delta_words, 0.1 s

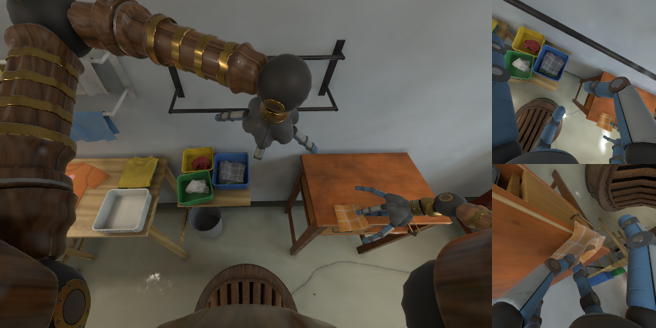R 515 826 318, -60 77 20, -79 -61 -1, 0, tips 0 -11 183, 115 0 177, 0 8 183, -116 0 177. L 56 418 403, 0 88 47, 33 -45 83, 60, tips 0 39 179, 145 0 158, 0 -40 179, -146 0 158. Base. Head 0 54. Camera 860, 0 82 58, 100 0 0

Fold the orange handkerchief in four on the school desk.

R right 2 down 8 tipleft 4t500516491i500500500m500480490r500500500 L right 0 open 1t500500500i500500500m500500500r500500500 B500500500
